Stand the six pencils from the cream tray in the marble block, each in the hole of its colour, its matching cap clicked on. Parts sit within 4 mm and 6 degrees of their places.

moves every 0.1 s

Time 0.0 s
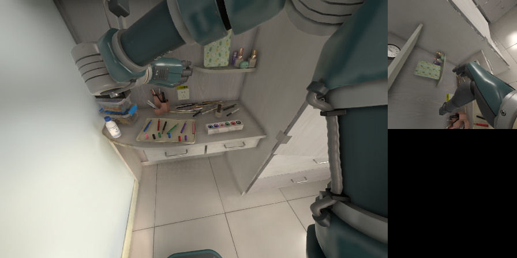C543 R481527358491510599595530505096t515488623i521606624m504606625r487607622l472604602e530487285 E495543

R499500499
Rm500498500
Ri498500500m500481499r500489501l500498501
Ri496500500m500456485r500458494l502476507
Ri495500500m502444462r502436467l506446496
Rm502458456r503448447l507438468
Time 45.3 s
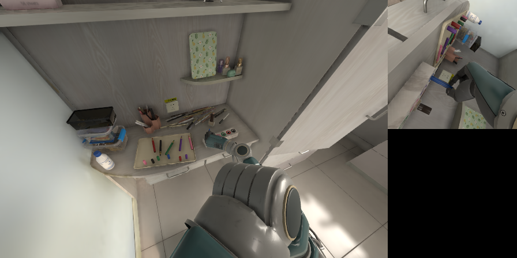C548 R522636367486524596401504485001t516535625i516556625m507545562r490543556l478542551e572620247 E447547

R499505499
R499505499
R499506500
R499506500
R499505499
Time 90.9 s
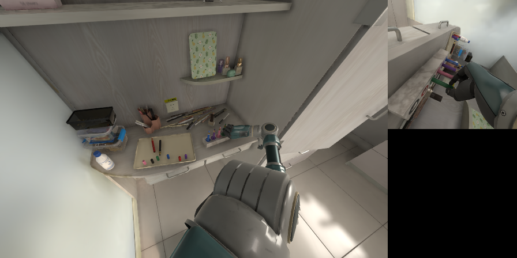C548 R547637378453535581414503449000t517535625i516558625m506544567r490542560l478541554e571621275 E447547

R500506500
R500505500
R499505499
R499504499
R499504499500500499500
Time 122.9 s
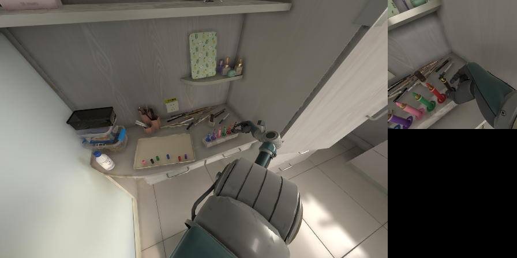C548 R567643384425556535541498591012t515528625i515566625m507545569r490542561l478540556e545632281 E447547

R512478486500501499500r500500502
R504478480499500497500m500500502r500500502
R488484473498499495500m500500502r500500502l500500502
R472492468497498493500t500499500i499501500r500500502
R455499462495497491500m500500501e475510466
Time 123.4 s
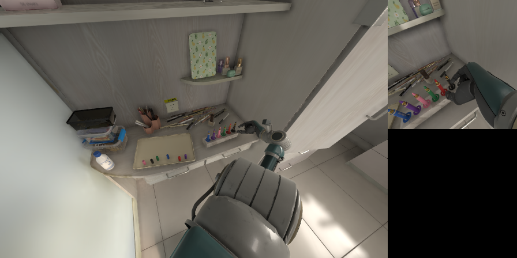C548 R565635373429561534541497591013t515527624i515566625m506545572r490542564l478539559e544634272 E447547

R445502458495496490500i500501500m500499501r500499501e468509461
R440503458495495489500r500499501e472505456
R439504462495494489500m500499501e492498448
R439504466495494489500m500499501r500499501e513491447
R440505469495493489500e525487454
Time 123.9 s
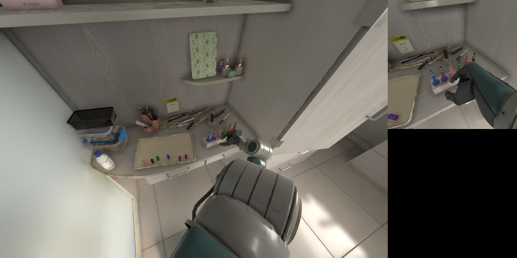C548 R536637353440577522533499594014t515527624i515567625m506544573r490540565l478539560e537635247 E447547

R440505474496492490500m500500501e531486469
R440505479497491491500e533488486
R442504484497490491500e532492504
R445505489498490491500e529495519
R451510493498490492500e526497527
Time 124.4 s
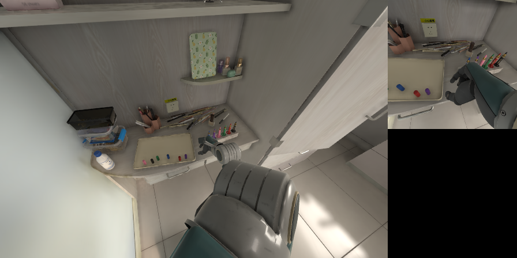C547 R507640343453588509518499598014t515527624i515567625m506544574r490540566l478539560e551630242 E447547

R459514496498490494500e523497531
R469513499499491496500e521496529
R479509499500493497500e519494525
R489504499500495498500e517494518
R496501499500497499500e514494513
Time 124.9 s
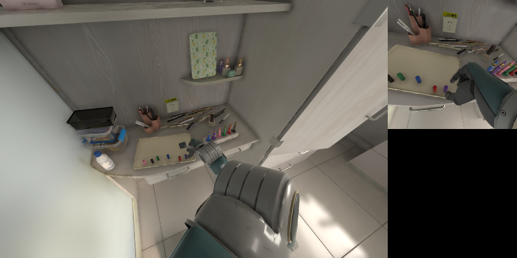C548 R493645342459591502504500600014t515527624i515567625m506544574r490540566l478539560e561628255 E447547

hold
R500500499500499500500
hold
hold
hold
R499500501
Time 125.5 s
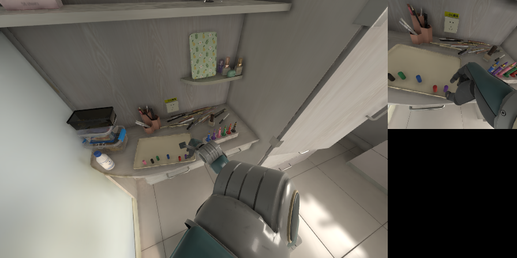C548 R493645342459591501503500600014t515527624i515567625m506544574r490540566l478539560e564627257 E447547

R498502503
R496508503
R495513501
R495515500e500500499
R495514499t501503500i500497500e504498502
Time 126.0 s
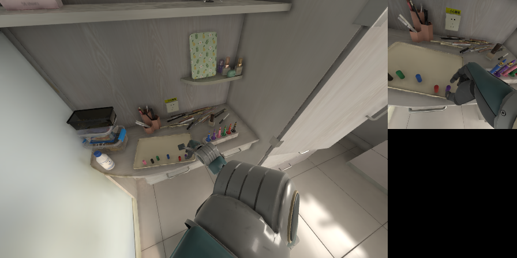C548 R491650344459591501502500600014t515527624i515567625m506544574r490540566l478539560e562627257 E447547

R496510499t500505500i500495500
R498506499t500505500i500495500
Rt500504500i500495500
Rt500504500i500495500
Rt500504500i501495500
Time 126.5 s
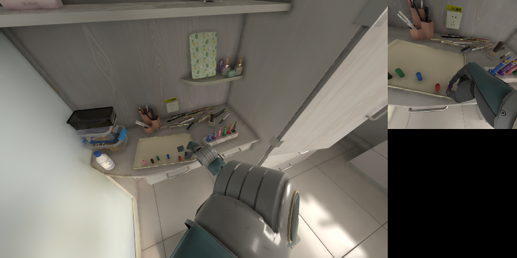C548 R490653343459591501503500600004t515533624i516560626m506544574r490540566l478539560e563627257 E447547

Rt500504500i501494500
Rt500502499i500497499
Rt501506498i501493498m500500499r500500499l501500499
Rt501511496i502490496m500500497r500500497l501500497
Ri502490496
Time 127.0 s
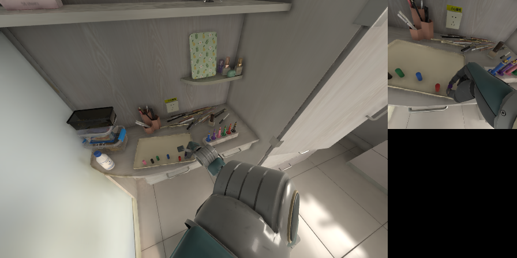C548 R490653343459591501503500600002t515534624i516558626m506544573r490540565l479539559e563627257 E447547

R499499500t501511497i502489496m500500497r500500497
R499495500m500500497r500500497l501501497
R500488500m500500497
R502476500m500500497r500500497
R505467502500502500500m500500497r500501497l500500498
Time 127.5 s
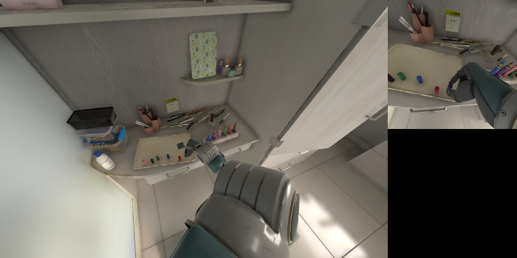C548 R490648344459591501503500600001t515535624i517558625m506544568r490540560l479540555e563627259 E447547

R511462508500505500500
R519462513500508499500m500500497r500501498l500500498
R529466519500511499500
R537471524500514500500t502511497m500500497r500501498l500501498
R542475529500517500500e504496518
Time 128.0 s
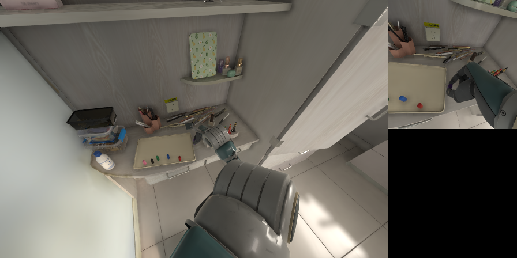C548 R502630352460591508519500598001t515535624i517558625m507544564r490541557l479540552e564626268 E447547

R545477531500519500500e504495520
R544479530500519499500m500501499r499502499l500501499
R541482527500518499500
R535490523500517500500
R528497519501516500500
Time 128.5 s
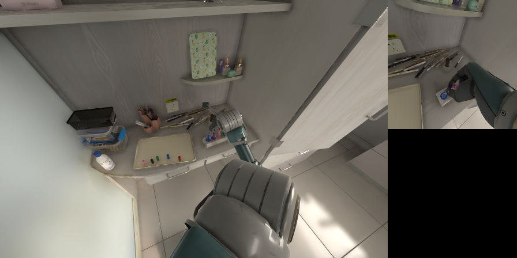C548 R526621368465591521552501586002t516535624i517558625m507545563r490543556l478542551e564625277 E447547

R520502513500514499500
R512502508500511499500
R506501504500507499500
R502500501500504500500
hold
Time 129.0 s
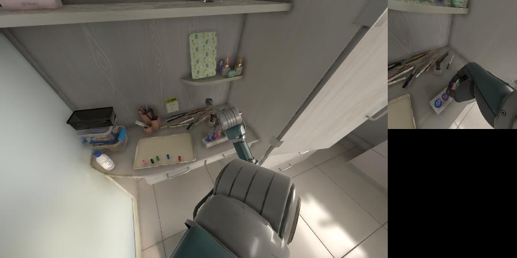C548 R531621371469591525563500577002t516535624i517558625m507545563r490543556l478542551e562626280 E447547

hold
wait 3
R499500499500500499500t503518493i503482493m500500501r500500501l500500501
R499501499499500499500t504527488i504473487
R499503500498500499500t504529487i504472486
R500504500i503471486
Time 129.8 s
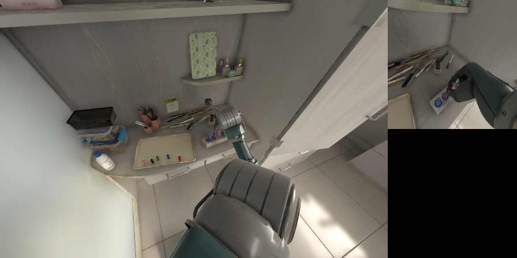C548 R531622372469592524563501577000t515536624i518558626m507545563r490543557l478542551e562625280 E447547

R500505499t505527488m500500499r500500499
R500505499
R499505499l501500499e503500497
R499505499
R500505499
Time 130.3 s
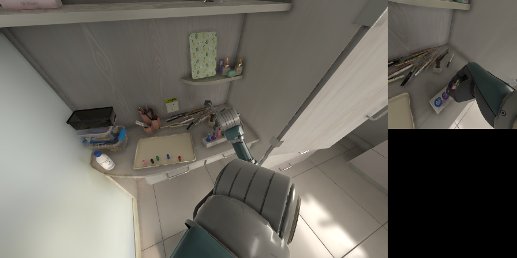C548 R531625372470592524563501577000t517536624i516557626m507545563r490543556l478542551e563625279 E447547

R500505499
R499505499
R499505499
R500505499
R500505499
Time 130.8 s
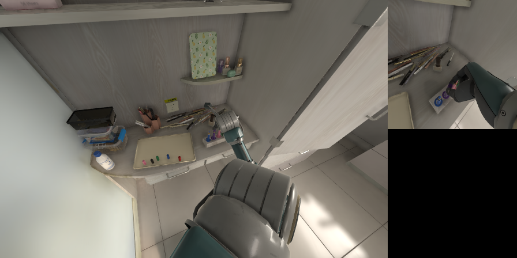C548 R531627372470592524563501577000t517536624i516557626m507545563r490543556l478542551e562626277 E447547

R499505499
R499505499
R500505499
R500504499t503528487
R500504499
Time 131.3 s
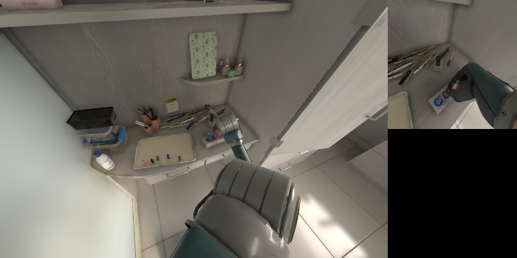C548 R531629372470592524563501577000t517536624i516557625m507545563r490543556l478542551e562627276 E447547

hold
R499504499
hold
R499500500500500500500
R499500499t502528488
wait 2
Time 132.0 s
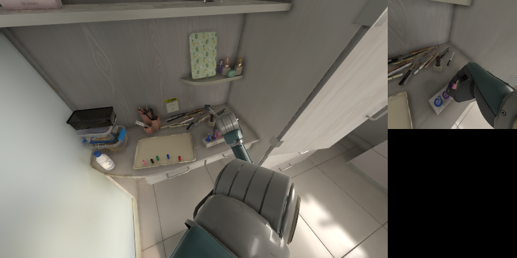C548 R531629372470592525563500577000t517536624i516557626m507545563r490543556l478542551e562627275 E447547

hold
hold
R499501499499500500500t501526489i505473487
R499501499499501500500t500513496i502486495
Rt501500500i499500500
Rt501499500i500501500
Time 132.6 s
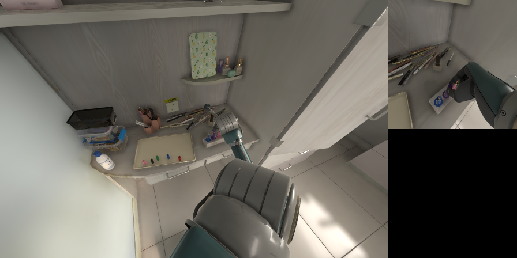C548 R531629372470592524564501577001t515535624i516557626m507545563r490543556l478542551e561627276 E447547

Rt501499500i500502500
Rt500499500i500502500
R499500499t500497500i499503500
R500498499t500492499i499509499m500500502r500499502l500499501
R500495499t499493500m500499507r500498506l501498505
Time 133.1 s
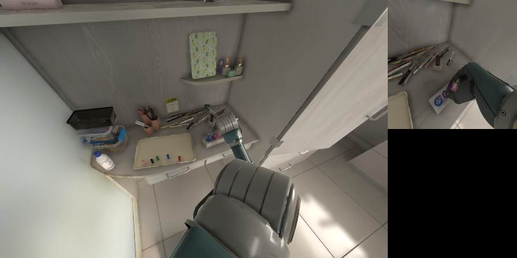C548 R531629371470592524564501577008t516530624i515562626m507545563r490543556l478542551e561627276 E447547

R502485497t499496500i500505500m500499505r500499505l500498504
R503477494m500499507r500499503l501499506
R500475490m500500505r500498504
R494479486501500501500m499500505l501500504
R483491481501501501500l500500502
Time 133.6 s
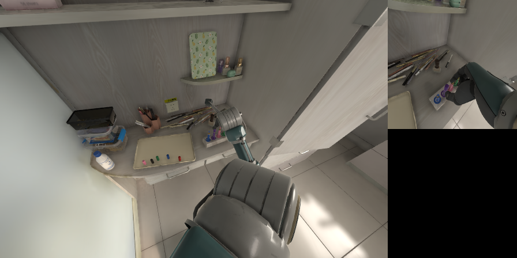C548 R530619367469592525564501577015t515526624i515568626m506544573r490539564l479539559e562626279 E447547

R471505476501502502500r500500502e491507488
R460517471502503502500m500500501e486510479
R454523467502503502500r500501501e482512472
R451526464503503503500r500501501e479512469
R450526464503503503500e490506476
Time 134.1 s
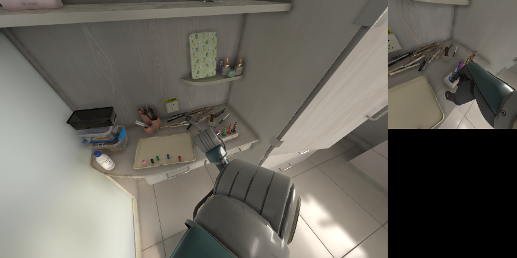C548 R508629352467589531568500573014t515526624i515568626m506544574r490540566l478539559e554631268 E447547

R451525465503503503500e498502485
R455525468503503503500e500500492
R460527473502502503500e500500497
R465528478502501503500e499500501
R474523485502501502500e497502498
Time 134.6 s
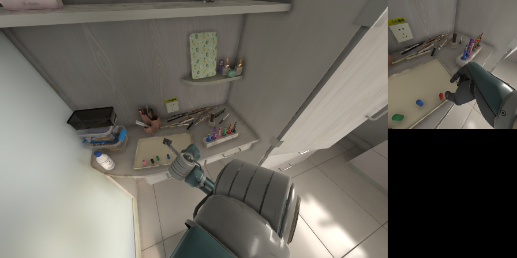C548 R487643338465586537572500570014t515526624i515568626m506544574r490540566l478539559e553632264 E447547

R483515489502501502500e494503495
R491507494e496501495
hold
R499500499500500500500
R500500499
hold
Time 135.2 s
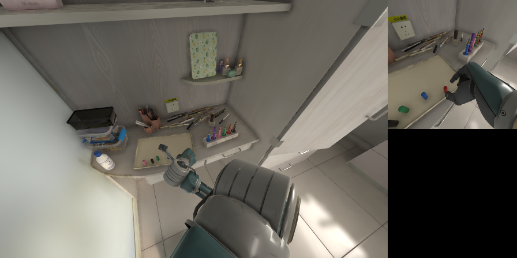C548 R484646337464585538572500569014t515526624i515568626m506544574r490540566l478539559e551632262 E447547

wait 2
R500501501
R499502502
R497507504
R495512504
R495515504500501500500e501500505
